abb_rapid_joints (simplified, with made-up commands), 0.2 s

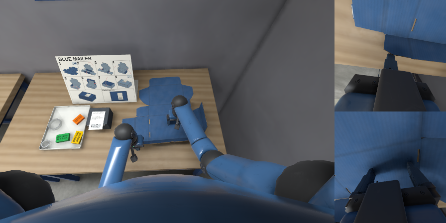R joints -19 14 73 0 -87 16, 491 -75 15, 1 0 -100, 5 -100 0, 93. L joints -12 -16 115 4 -98 16, 326 145 68, 1 -7 -100, 5 -100 7, 0. Torso joints 819. Base. Head -2 61. Camera 86 -2 878, 49 -2 -87, -3 -100 0
T_ROB_R: MoveAbsJ [-18.8,13.8,73.0,0.0,-86.7,16.0], v10, fine, tool0;
T_ROB_R: g_MoveTo 93.3;
T_ROB_L: MoveAbsJ [-12.4,-16.1,115.2,4.0,-97.8,15.8], v10, fine, tool0;
T_ROB_L: g_MoveTo 0.0;
Set_torso [819.3];
Set_base [0.0,0.0,0.0];
Set_head [-1.9,61.2];

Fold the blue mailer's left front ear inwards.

T_ROB_R: MoveAbsJ [-18.7,14.2,70.0,0.1,-84.4,15.9], v60, fine, tool0;
T_ROB_R: g_MoveTo 94.0;
T_ROB_L: MoveAbsJ [-10.6,-10.4,111.4,4.0,-99.9,14.2], v200, fine, tool0;
Set_torso [817.7];
Set_base [0.2,0.2,0.0];
Set_head [-2.0,61.2];
